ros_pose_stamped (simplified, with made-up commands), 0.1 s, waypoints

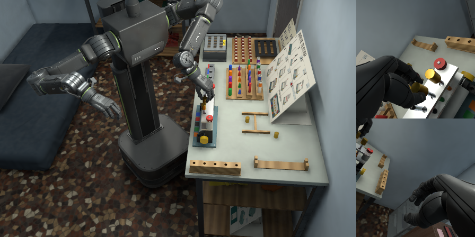R 440 -367 291, 31 14 -94, 85 40 34, 21, tips 13 22 105, 20 56 105, 6 57 105, -8 34 55, -18 32 50. L 542 9 219, 0 2 -100, -90 -43 0, 13, tips 12 -26 105, 20 -52 106, 5 -53 106, -8 -35 47, -18 -35 43. Base. Camera 1329 -662 1190, -57 38 -72, 61 79 -7
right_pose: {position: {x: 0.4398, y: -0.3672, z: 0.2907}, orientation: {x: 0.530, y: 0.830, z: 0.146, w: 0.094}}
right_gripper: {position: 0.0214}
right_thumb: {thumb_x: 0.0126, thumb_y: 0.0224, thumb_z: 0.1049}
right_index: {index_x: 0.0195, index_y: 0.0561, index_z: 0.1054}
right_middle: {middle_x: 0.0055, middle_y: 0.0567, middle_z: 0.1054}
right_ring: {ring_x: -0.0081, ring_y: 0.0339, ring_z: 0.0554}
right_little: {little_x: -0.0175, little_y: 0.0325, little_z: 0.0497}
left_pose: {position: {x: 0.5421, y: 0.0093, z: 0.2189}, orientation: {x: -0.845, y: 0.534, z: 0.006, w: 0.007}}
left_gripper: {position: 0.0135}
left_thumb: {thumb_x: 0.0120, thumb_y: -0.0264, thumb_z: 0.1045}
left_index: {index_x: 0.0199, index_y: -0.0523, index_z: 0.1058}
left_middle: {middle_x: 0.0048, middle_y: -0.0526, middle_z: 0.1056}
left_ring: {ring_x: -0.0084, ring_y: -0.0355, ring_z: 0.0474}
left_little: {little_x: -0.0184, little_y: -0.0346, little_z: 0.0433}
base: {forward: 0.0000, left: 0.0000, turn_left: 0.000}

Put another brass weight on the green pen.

right_pose: {position: {x: 0.4405, y: -0.3669, z: 0.2906}, orientation: {x: 0.530, y: 0.830, z: 0.145, w: 0.094}}
right_gripper: {position: 0.0215}
right_thumb: {thumb_x: 0.0122, thumb_y: 0.0225, thumb_z: 0.1049}
right_index: {index_x: 0.0194, index_y: 0.0562, index_z: 0.1058}
right_middle: {middle_x: 0.0055, middle_y: 0.0574, middle_z: 0.1053}
right_ring: {ring_x: -0.0081, ring_y: 0.0340, ring_z: 0.0548}
right_little: {little_x: -0.0182, little_y: 0.0325, little_z: 0.0490}
left_pose: {position: {x: 0.5429, y: 0.0096, z: 0.2134}, orientation: {x: -0.845, y: 0.534, z: 0.006, w: 0.006}}
left_gripper: {position: 0.0000}
left_thumb: {thumb_x: 0.0137, thumb_y: -0.0366, thumb_z: 0.1020}
left_index: {index_x: 0.0191, index_y: -0.0473, index_z: 0.1039}
left_middle: {middle_x: 0.0056, middle_y: -0.0483, middle_z: 0.1033}
left_ring: {ring_x: -0.0085, ring_y: -0.0357, ring_z: 0.0481}
left_little: {little_x: -0.0177, little_y: -0.0333, little_z: 0.0444}
base: {forward: 0.0001, left: 0.0000, turn_left: 0.000}
